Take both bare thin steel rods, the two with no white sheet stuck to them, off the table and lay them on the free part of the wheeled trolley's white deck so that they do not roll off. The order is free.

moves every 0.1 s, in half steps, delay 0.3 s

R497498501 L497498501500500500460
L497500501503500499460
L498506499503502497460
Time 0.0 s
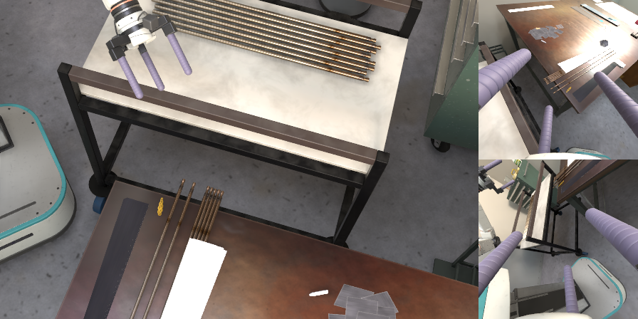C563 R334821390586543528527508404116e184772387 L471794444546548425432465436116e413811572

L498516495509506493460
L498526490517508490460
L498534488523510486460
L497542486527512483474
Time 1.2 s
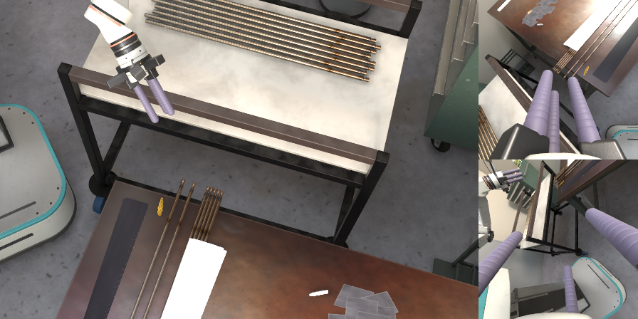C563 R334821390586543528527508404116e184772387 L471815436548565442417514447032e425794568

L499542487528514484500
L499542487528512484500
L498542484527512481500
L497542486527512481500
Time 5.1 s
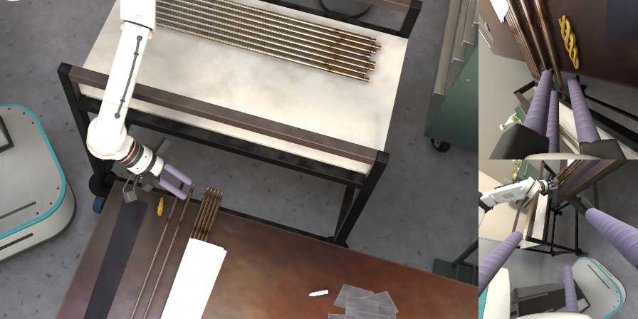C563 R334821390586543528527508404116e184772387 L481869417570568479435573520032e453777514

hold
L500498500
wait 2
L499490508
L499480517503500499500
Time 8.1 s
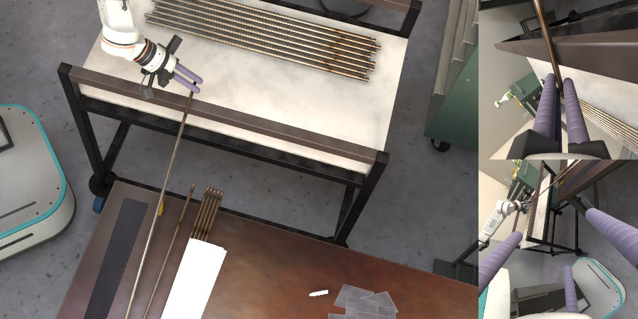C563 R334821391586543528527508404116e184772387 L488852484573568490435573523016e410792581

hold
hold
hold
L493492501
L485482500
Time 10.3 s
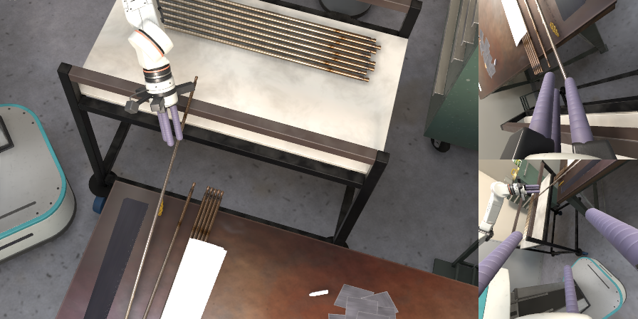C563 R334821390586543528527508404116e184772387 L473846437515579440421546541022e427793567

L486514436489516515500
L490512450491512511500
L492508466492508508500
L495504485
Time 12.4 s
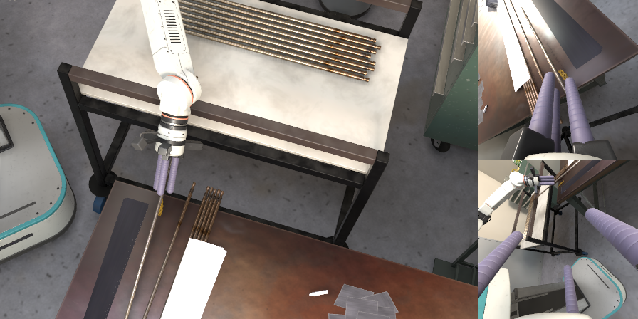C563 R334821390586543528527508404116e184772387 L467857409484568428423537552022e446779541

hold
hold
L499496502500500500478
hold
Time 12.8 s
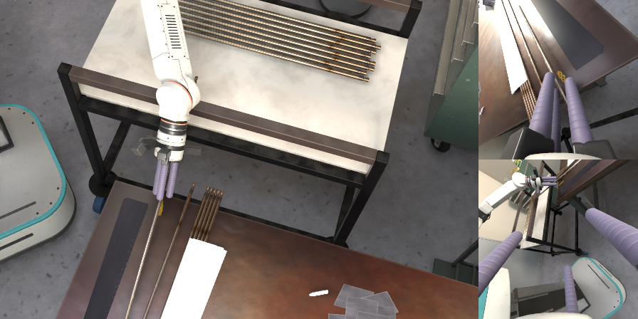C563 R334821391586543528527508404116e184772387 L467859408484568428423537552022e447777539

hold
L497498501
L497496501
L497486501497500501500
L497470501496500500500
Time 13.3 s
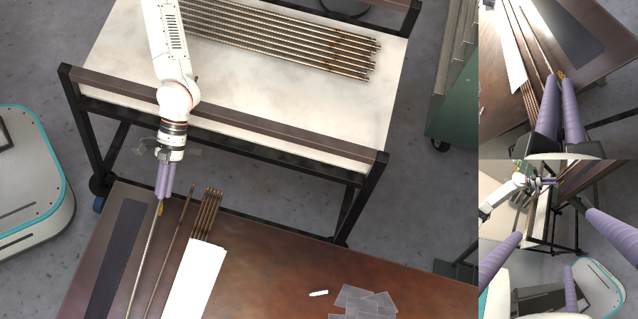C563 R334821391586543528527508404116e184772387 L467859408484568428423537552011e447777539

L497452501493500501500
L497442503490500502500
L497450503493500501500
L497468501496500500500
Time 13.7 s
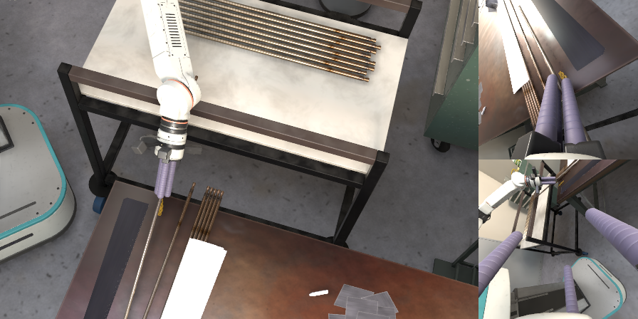C563 R334821390586543528527508404116e184772387 L467855408484566427423537551012e446779542

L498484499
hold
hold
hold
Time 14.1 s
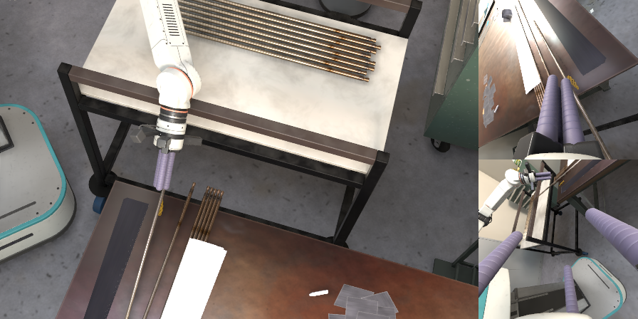C563 R334821391586543528527508404116e184772387 L467847408483563424422539550008e444782545

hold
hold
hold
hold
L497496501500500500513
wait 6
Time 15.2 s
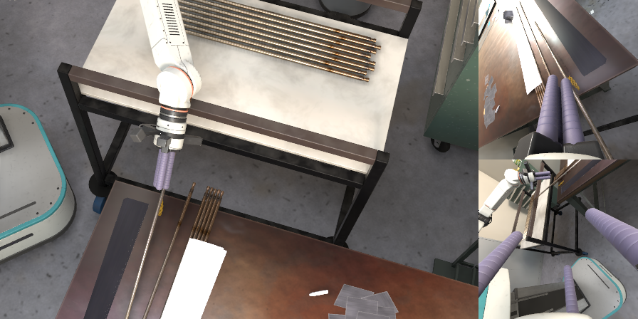C563 R334821391586543528527508404116e184772387 L467846408483563424422539550008e444782545

hold
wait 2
L500506506503500499500
L500516511505500498500
L501530509507500499500
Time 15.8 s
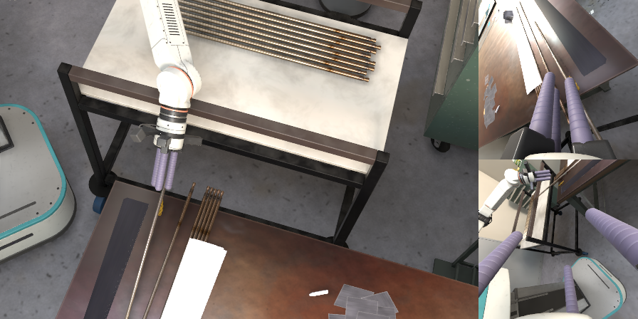C563 R334821391586543528527508404116e184772387 L467846408483563424422539550021e444782545

L500540504509500499500
L497540497507500499500
L496536494
L496522494
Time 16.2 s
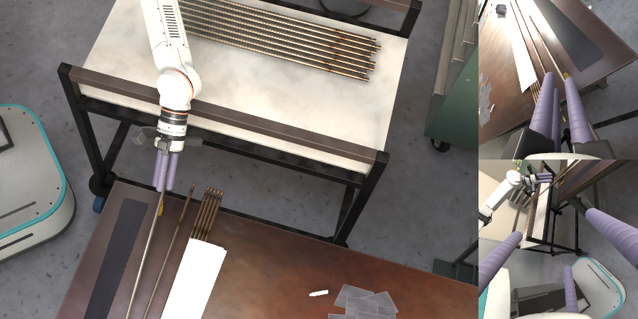C563 R334821391586543528527508404116e184772387 L467852409483566427423537551021e444781545

L497510497
L498502499
hold
hold
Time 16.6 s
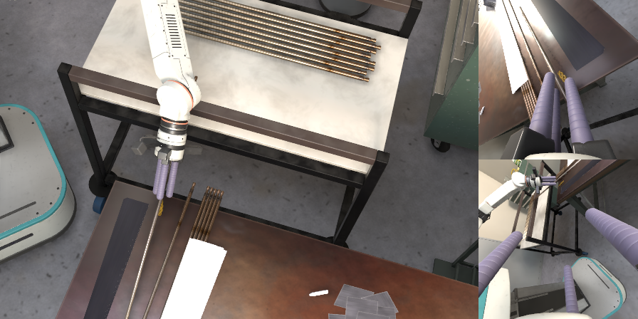C563 R334821390586543528527508404116e184772387 L467859408484568428423537552021e447777539

L497496501501500498478
hold
hold
hold
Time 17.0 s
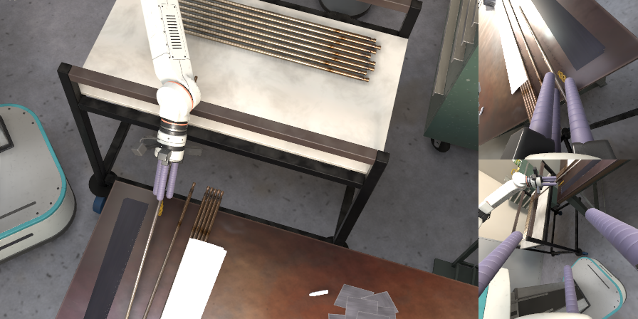C563 R334821391586543528527508404116e184772387 L467859408484568428423537552021e447777539

L497494501
L497484501497500501500
L498470499495500502500
L498454499493500501500
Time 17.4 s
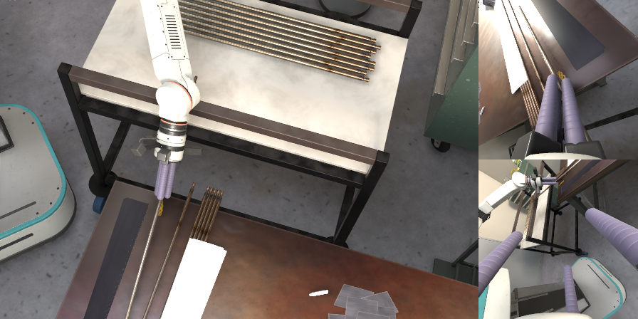C563 R334821390586543528527508404116e184772387 L467859408484568429423537552011e447777539

L497444503491500501500
L497450503491500501500
L499464502495500502500
L497480501497500501500
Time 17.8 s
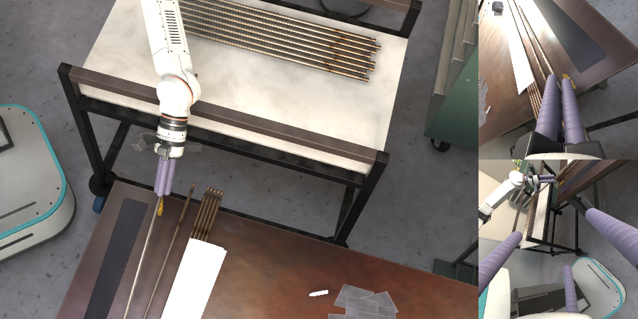C563 R334821390586543528527508404116e184772387 L467851407483564425423538550011e445780543

L498490499
hold
hold
L502494512498496499500
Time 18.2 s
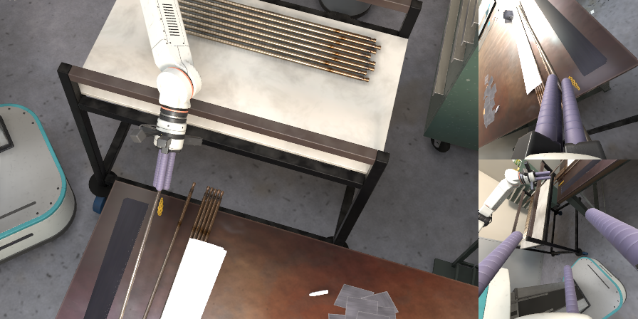C563 R334821390586543528527508404116e184772387 L467846407483563424422539549011e444782545

L507492525497492501500
L516492544497484501500
L525490560497476501500
L533488577497468501500
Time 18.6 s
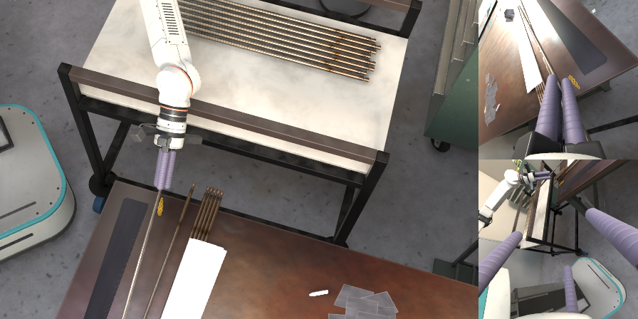C563 R334821390586543528527508404116e184772387 L468846410485562423421539547011e442785548

L538488585498464499500
L539490588498464499500
L539492588498464499500
L538494590498464499500
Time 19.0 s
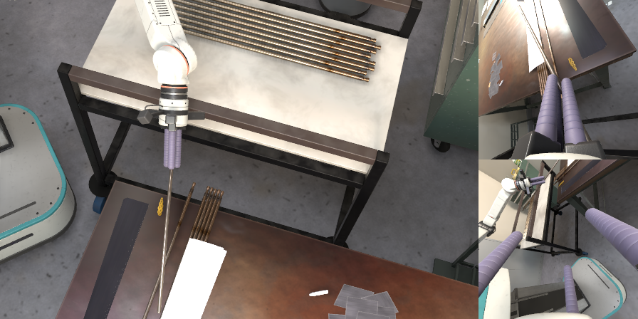C563 R334821391586543528527508404116e184772387 L474845423500561421413539530011e433793560

L540496591498464499500
L540496591500464500500
L540496591500464500500
L539498592500464500500
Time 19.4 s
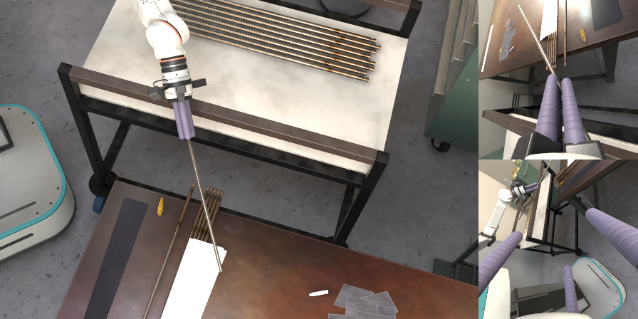C563 R334821391586543528527508404116e184772387 L484844443523560423408540504011e418800573

L541498595500464500500
L543498598500464500500
L543498598500464500500
L543498600500462500500
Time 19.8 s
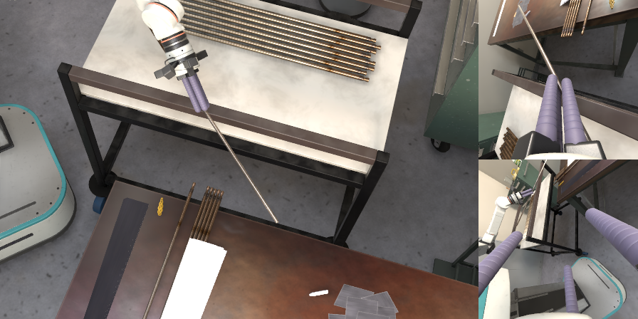C563 R334821391586543528527508404116e184772387 L493844464543560433411540479011e404803581

L543498600501462498500
L543500600499464497500e468506508
L540506597500464500500e480488511
L535520588500464500500e491476511
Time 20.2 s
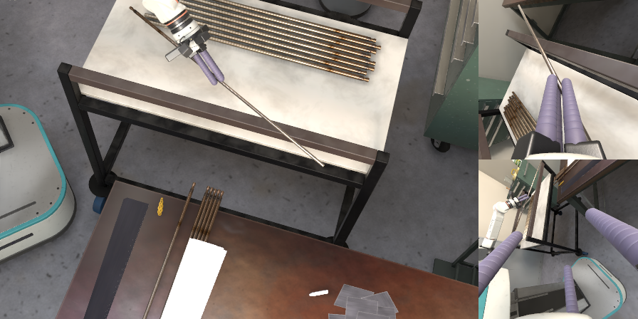C563 R334821391586543528527508404116e184772387 L503844486560561448420539454011e393806585

L531538576501466498500e501474509
L524562558501472498500e510482502
L516582539500478500500e517492496
L508594523500486500500e521504491
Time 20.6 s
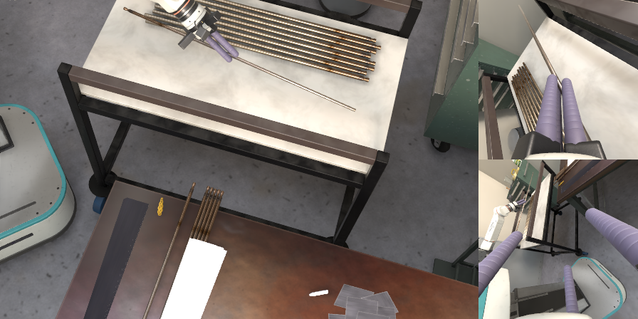C563 R334821391586543528527508404116e184772387 L512848507572560466436539434011e388804588

L502596512502494501500e514526486
L496588505e514524486
L496574500e512524486
L496554500e507524488
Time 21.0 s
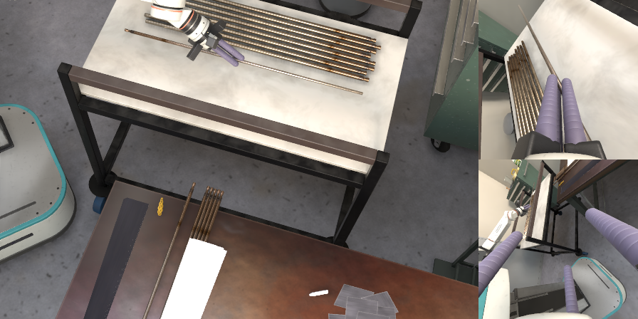C563 R334821390586543528527508404116e184772387 L516867515577560477446540426011e391802587

L496534500e504518491
L496518500e503504497
L496506500e507496499
L497500501e504496500
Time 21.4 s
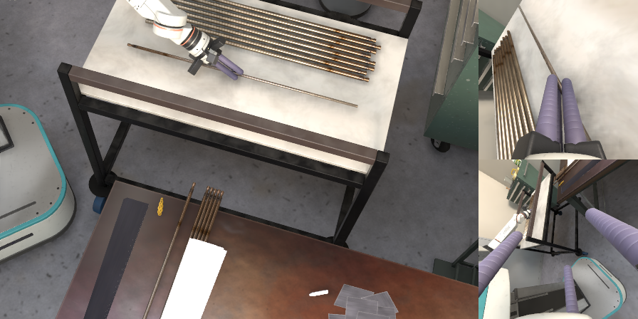C563 R334821391586543528527508404116e184772387 L516883515576560477446540426011e393809584

Le504496500
hold
hold
L497498501500500500510
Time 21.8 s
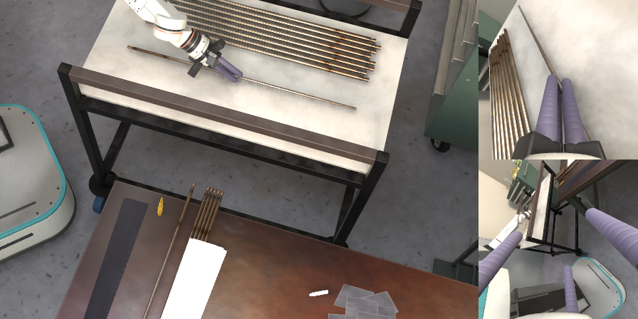C563 R334821391586543528527508404116e184772387 L515885515576560477446540426011e394810584

L497498501500500500508
hold
hold
hold
hold
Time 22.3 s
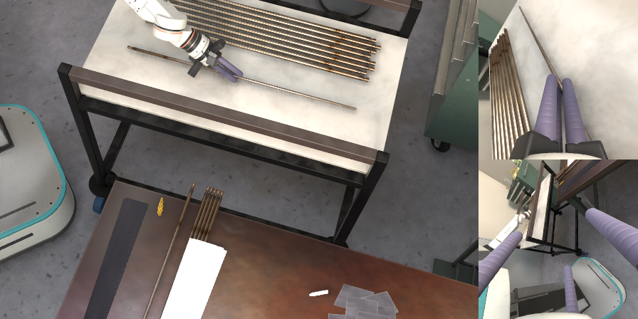C563 R334821391586543528527508404116e184772387 L515884515577560477446540426018e394809584

L498490499
L498476499500500500514
L498450499503502499500
L496430500505504498500
L494412500509506499500
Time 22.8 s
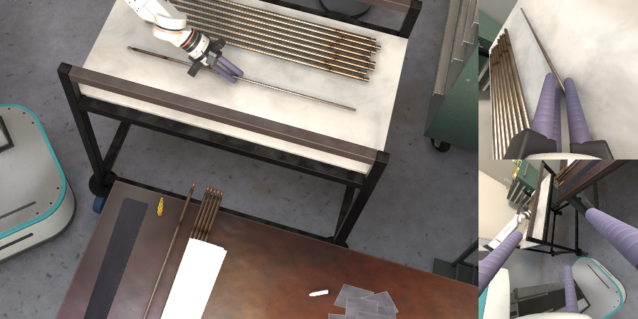C563 R334821391586543528527508404116e184772387 L515884515576560477446540426019e394809584

L493402497512508498500
L491402490512512496500
L490408483514514497500
L484418470519516497500
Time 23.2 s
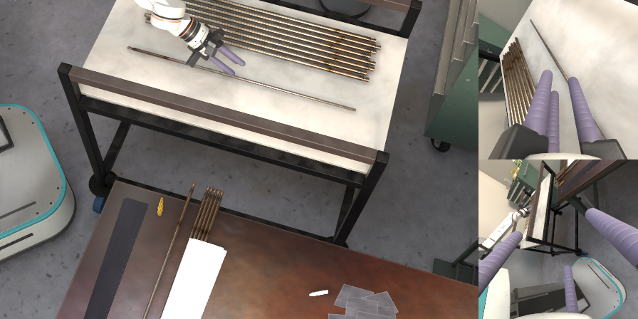C563 R334821391586543528527508404116e184772387 L515870515576561478445543429032e395797588

L477430456521518496500
L471448440524518495500
L467466428524520495500
L465480418521520496500
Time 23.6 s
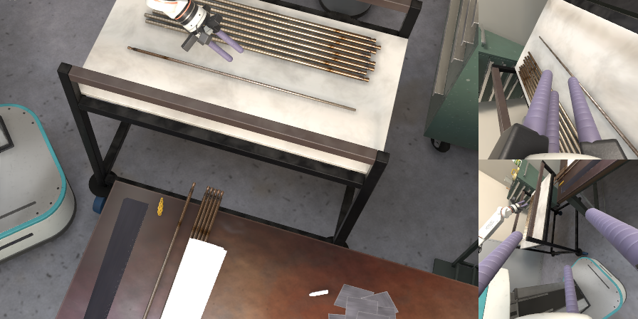C563 R334821391586543528527508404116e184772387 L512850511575562477438552441032e397780589

L463492411521518496500
L465498407521518496500
L463500407521518496500
L463500407521518496500
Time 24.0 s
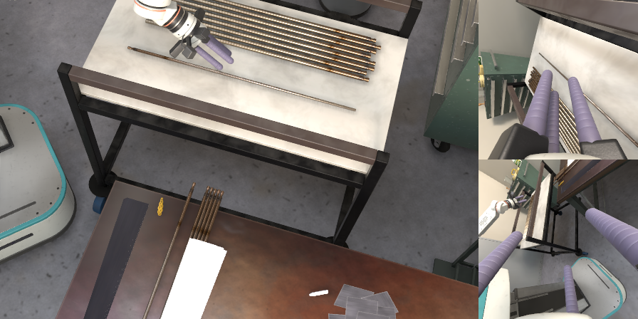C563 R334821390586543528527508404116e184772387 L506842495573564477433563461032e404772586

L462502408521518496500
L462506408519516497500
L462512408519516497500
L466518410517514496500
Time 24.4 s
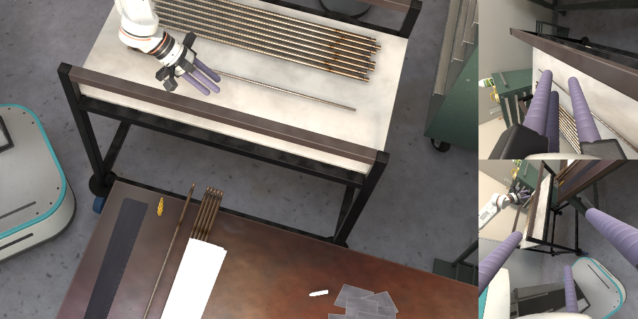C563 R334821391586543528527508404116e184772387 L498842474572566478431570482032e419771576

L468526411512512496500
L467532413510510498500
L469534413510508498500
L469536413510508498500
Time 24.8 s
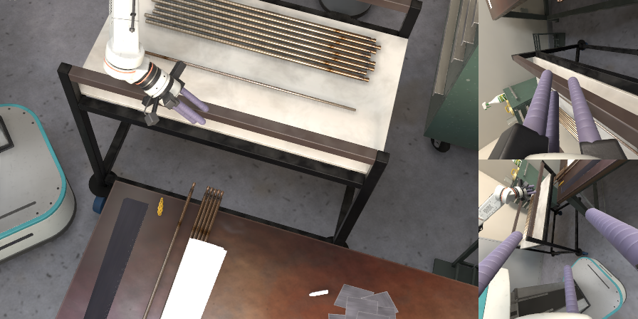C563 R334821391586543528527508404116e184772387 L490845453571567478432573500032e435774560

L470536416509508499500
L471532423509508499500
L476526434507508499500
L483518454505506498500
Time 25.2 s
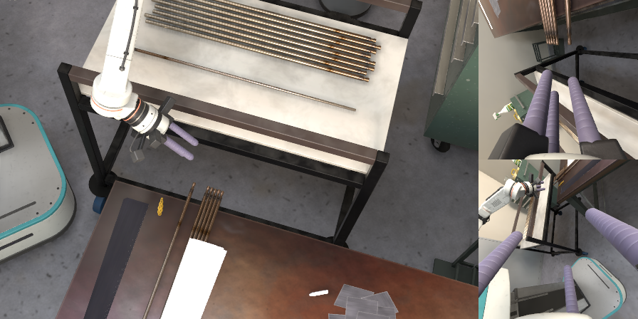C563 R334821390586543528527508404116e184772387 L484853433571567479433574511032e447779539

L489508474e505518467
L493502491e501512487
hold
L499498502
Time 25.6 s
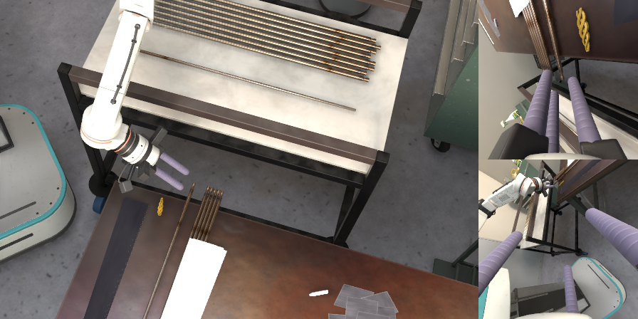C563 R334821390586543528527508404116e184772387 L479860418570568479435573519032e452783522

hold
hold
hold
L501496503
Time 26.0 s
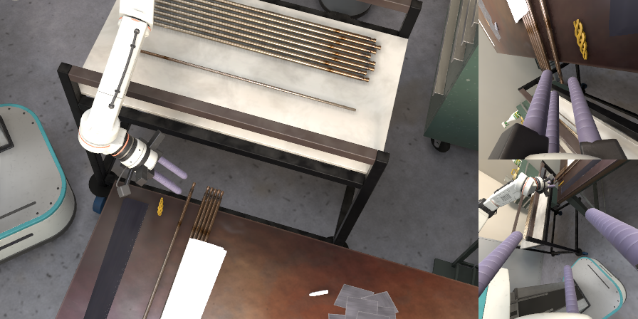C563 R334821390586543528527508404116e184772387 L478861417570568479435573519032e452785521

hold
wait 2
L504504500
L512510498
L520520493502502501500
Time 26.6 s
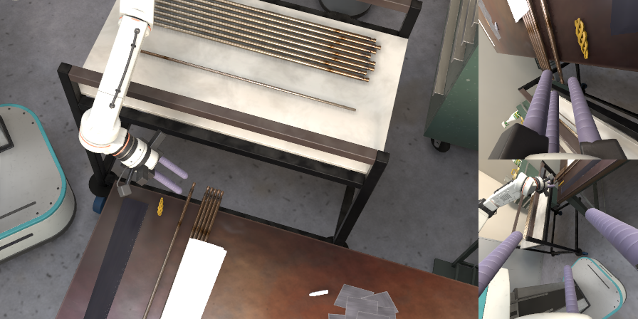C563 R334821390586543528527508404116e184772387 L479860417570568479435573519032e452784521

L527526492
L530526491
L525522493
L515514495
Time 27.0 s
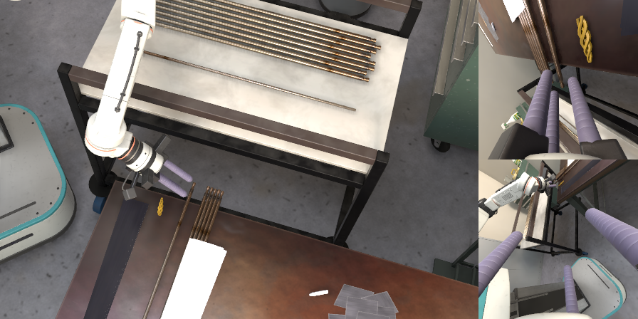C563 R334821390586543528527508404116e184772387 L483865416570568479435573520032e452785519

L507508499
hold
L500498500
L500496500498500499468
